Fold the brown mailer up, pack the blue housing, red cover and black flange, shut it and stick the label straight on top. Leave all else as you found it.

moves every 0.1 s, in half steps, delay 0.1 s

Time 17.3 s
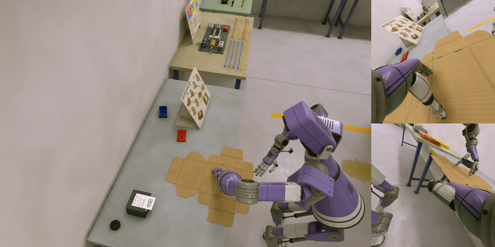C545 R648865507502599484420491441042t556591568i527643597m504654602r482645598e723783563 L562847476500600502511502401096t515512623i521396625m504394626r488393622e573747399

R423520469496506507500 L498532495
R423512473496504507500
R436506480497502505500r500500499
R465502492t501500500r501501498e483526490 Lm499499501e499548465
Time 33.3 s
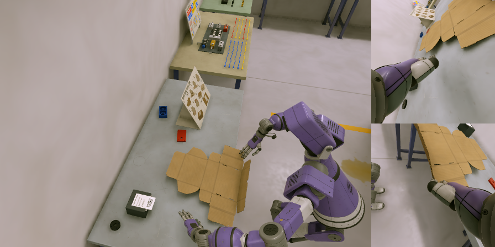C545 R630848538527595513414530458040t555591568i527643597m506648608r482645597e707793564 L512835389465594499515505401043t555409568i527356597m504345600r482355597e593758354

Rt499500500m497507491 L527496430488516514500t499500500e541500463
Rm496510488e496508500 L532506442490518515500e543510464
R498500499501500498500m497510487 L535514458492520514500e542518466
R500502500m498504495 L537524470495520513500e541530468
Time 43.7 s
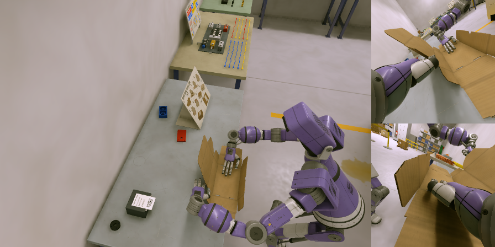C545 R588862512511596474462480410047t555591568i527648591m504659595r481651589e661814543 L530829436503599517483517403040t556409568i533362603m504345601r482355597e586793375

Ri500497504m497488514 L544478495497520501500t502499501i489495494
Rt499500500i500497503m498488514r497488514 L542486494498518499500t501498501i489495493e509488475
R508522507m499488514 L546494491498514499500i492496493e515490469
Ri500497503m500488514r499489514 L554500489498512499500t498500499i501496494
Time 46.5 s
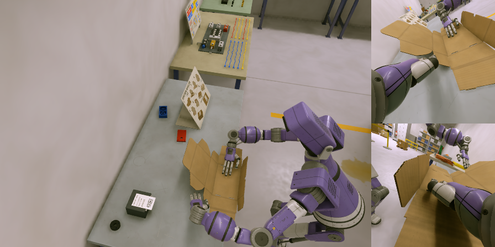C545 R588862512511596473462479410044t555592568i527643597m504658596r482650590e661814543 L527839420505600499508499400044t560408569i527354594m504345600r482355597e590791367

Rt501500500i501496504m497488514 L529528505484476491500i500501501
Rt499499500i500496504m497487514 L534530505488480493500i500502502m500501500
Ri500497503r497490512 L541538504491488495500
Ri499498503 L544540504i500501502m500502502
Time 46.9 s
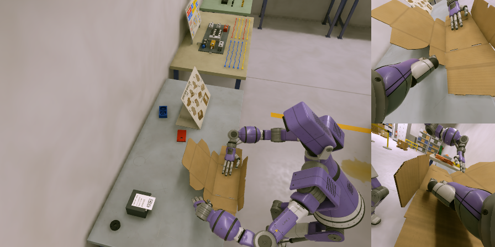C545 R588862512510596473462479410044t555591568i527643597m504658597r481650591e661814543 L535845420512599489525486404043t560408569i527356596m504345600r482355597e593791363

Ri499499502m498487514 L529528505
Rt501501500r498489513 Li501502502
Rt502501500i499498502m498487514r498488514 L501502503i502499498
Rt501501500i499499500 Li503496494
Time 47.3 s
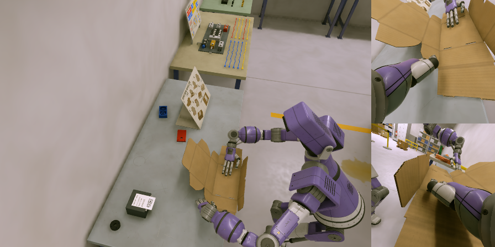C545 R588862512511596473462479410045t556591568i527644597m504658597r482650591e661814543 L540849421512599489525486404041t560408569i526358598m504346602r482355597e596791359

Rt499500500i500501498r498488514 L499500502500500500500i503496494
Ri500500499m499487514r499488514
Li500501501
Rm499488514r499488514 Li499503504
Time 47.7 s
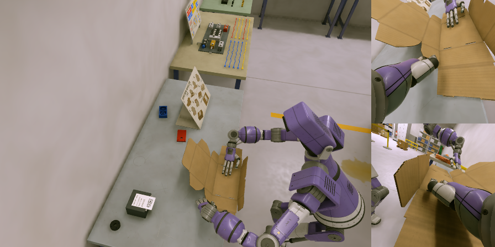C545 R588862512510596473462479410044t555591568i527644596m505658596r482650590e661814543 L540850420512599489525486404043t560408569i528354593m504347602r482355597e596791359

Rt501500500i500499502 L499498502i497505507
Rt502500501i500496506m498488514r498488514 L508484502501506498500i497504506
Rt501500500m497488514r497488514 L517470503500514496500i497504506
Rt499500499i499495506 L520466504502518492500i500501502
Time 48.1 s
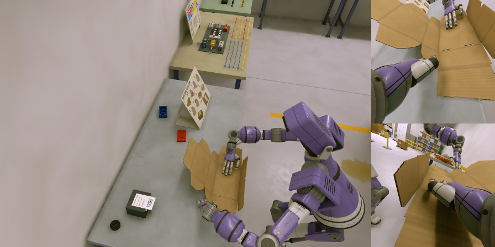C545 R588862512510596473462479410045t557591569i527644597m505658596r482650590e661814543 L541847421513599489522486403041t560408569i525359600m504347602r482355597e596791359

Rm497488514 L518470508501522489500i503496495
Ri499497504m497488514r497488514 L519470515501524489500i506496495
Ri500499500 L521476521501524489500i507496494
Rt501500501i500503496m497489513 L521480523500522488500i507496494
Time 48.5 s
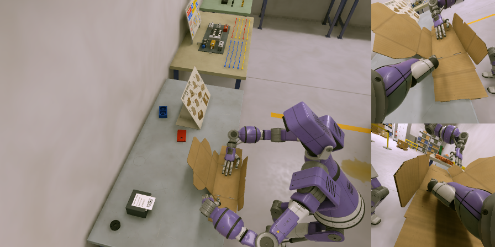C545 R588862512511596473462479410044t555591568i527643598m504658597r482650591e661814543 L546840423518598487505486401041t560408569i527358599m504347602r482355597e594790360

Rt502500501i501504494m497490512r497488514 L521484523499518490500i505496494
Rt501500501i500502496m497491511r497488514 L519486527500518491500i501496494
Rt499500499i500499501m497492510r497488514 L519490531499516493500i496498497
Rt498500499i500497503m497492509 L523500538498512495500i493501501m501500500e488504521
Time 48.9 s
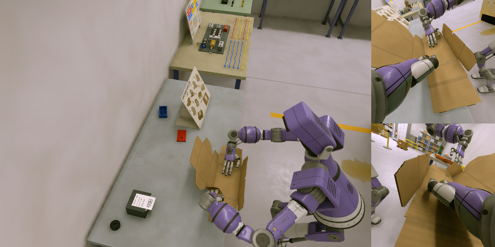C545 R588862513511596474462479410046t557591568i527646593m504658596r482651590e661814543 L551836428522596484490486402043t560408569i531354592m503347603r482355597e591791365

Ri500498504m497493509 L527508542500508496500i496503504m502498498
Rm498491511r497488514 L523514545i499503504m503497497
Rt501500500i500498503m498488514r497489514 L515520547
Rt502500501 L500524546m500501500
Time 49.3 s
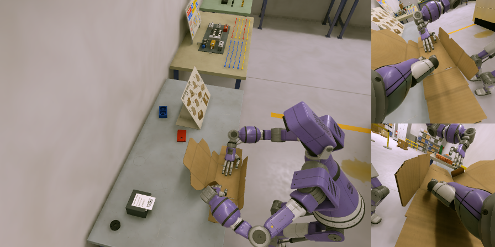C545 R588862513511596474462480410046t555591568i527645595m504659595r481651589e661814543 L557838437524596483485486402043t560408569i526356596m506345600r482356598e589793369

Ri500500499r498489514 L488526542m499501501r500499499
Rt499500500i500501498m499488514r498489514 L488518525m498501501
Rm499488514 L494502506r499500500
Ri499499501 L492472482
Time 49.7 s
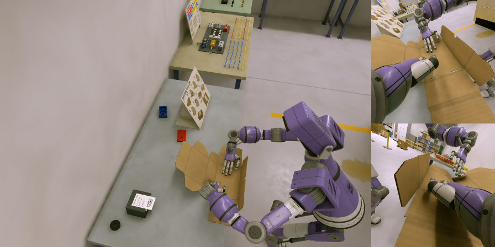C545 R588862513510596474462479410045t556591568i527645595m505658596r482651590e661814543 L555842444524596483485486402042t560408569i526357596m505346601r483355597e587796376

L484446463r498501501
Rt501500500i500499502m498488514 L464436457r498501502
Rt502500501 L449440456499498502500r499501502
Ri500498502 L454452459497496501500r501500500
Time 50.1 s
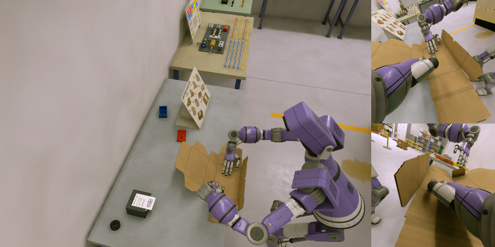C545 R588862513510596474462479410045t555591568i527645596m505658596r482651590e661814543 L550831436523596483485487402042t560408569i526357596m504346602r481355598e586792373

Rt499499500i500497503m497488514r497490513 L478470465498496499500r501499499
Ri500497503 L518484469497494498500r501497496
Ri500496504r496490512 L556496469495492497500r500496494
Rr496491511 L584506469496492495500r500497496e546478422
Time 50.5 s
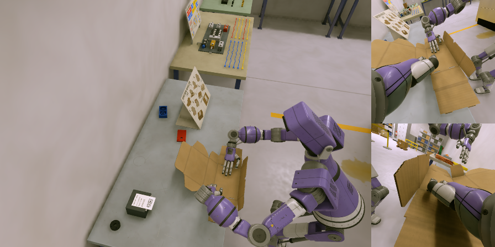C545 R588862513510596473462479410045t555591568i527643597m505658596r482650591e661814543 L550825428524595482489485402042t560408569i526357596m504346602r482355598e587787369

Rt501501500i500497504m497488514r496493509 L596510467495490493500r500497496
Rt502501500i500498503m497488514r496495507 L604512466495490493500
Rt501501500m497488513r496496505 L604510466495490493500
Rt499500500i500498502m497491511r496496505 L606510465495490493500
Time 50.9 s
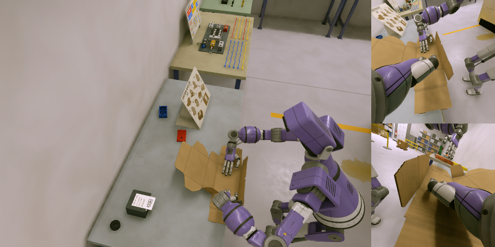C545 R588862512510596473462479410044t556591568i527643597m504658597r481650590e661814543 L571826420529594480495481402042t560408569i526357596m504346602r482354597e598780352

Rm497491511r497494508 L606510465495490493500
Rm497489513r497490513 L606510465495490493500
Ri500496505m497490513r498489514 L604510466495490493500
Rt501500500i500495505m498489513r498489514 L599512466497490494500e549400486
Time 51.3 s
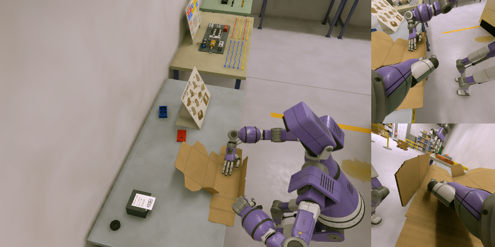C545 R588862513511596473462479410045t555591568i527644596m504659595r481651589e661814543 L595828412534591478501476403042t560408569i526357596m504346602r482354597e610759340

Rt502500500i500494505m498488514r498489514 L585514471497490494500e536428497
Rt501500500i500495505 L552524481498492495500
Rt499500500m498488514r499489514 L518538492497496496500
Ri499497504m498488514r499490512 L485550503
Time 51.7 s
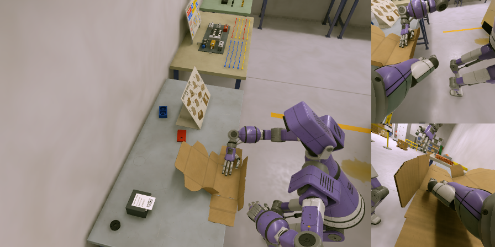C545 R588862512511596473462479410044t556591568i527643597m504658597r482650591e661814543 L610833407539590479507474404042t560408569i526357596m504346602r482354597e618743339

Ri499498504r499491512 L467552507
Rm498489513 L474532506
Rt501500500i499498503m498490512r498489513 L489510503500500500500
Rt502500500i498498502m498491511r498489514 L497502501
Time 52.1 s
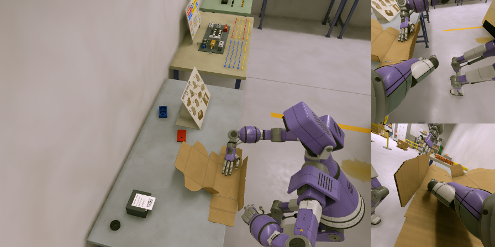C545 R588862513511596473462479410044t555591568i527643597m505658596r482650590e661814543 L605841408539589478506474404042t560408569i526357596m504346602r482354596e613753339

Rt501500500i498501498m497492510
Rt499500500i499504494m497493509 L496498503
Rm497493508r498489513 L477488508
Ri499505494m497494507r497489513 L459478512
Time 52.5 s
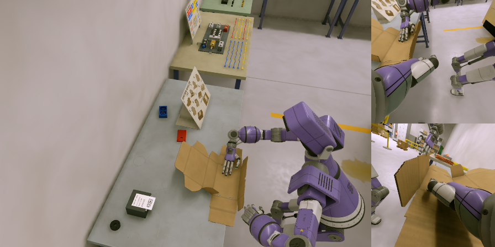C545 R588862513511596473462479410045t556591568i526644596m504658596r482651590e661814543 L605841408539589478507474404042t560408569i526357596m504346602r482354596e613753339

Ri500504494m498496505 L454476513
Rt501500500i501503495m498498502 L452476517r499496494
Rt502500500i501497503m498500500 L454482518
Rt501500500i501495506m498501499 L454486518
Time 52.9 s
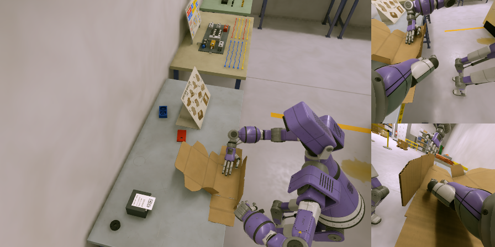C545 R588862513511596474462480410047t556591568i526648590m504659595r482651589e661814543 L595835411539589478506474404042t560408569i526357596m504346602r483354596e611758340

Rt499500500m498501499r497489514 L459490525r498496494
Ri500497504m498499501r497489514 L464496535
Ri500496506m498496505 L471502543r497496494
Rm498495508r497489514 L480508548r497496494
